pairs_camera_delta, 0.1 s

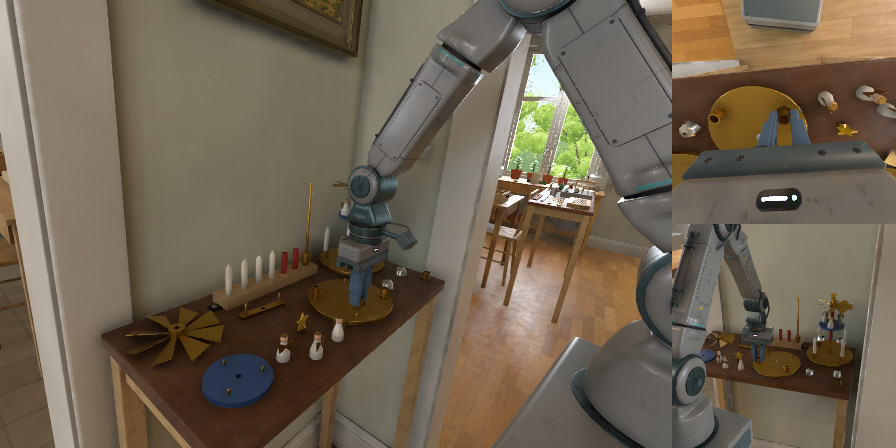R 45 144 660, -9 96 27, -61 16 -78, 17. Base. Camera 369, 9 -96 -27

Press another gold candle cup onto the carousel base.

position x=+0 y=+2 z=+1 grip=-17
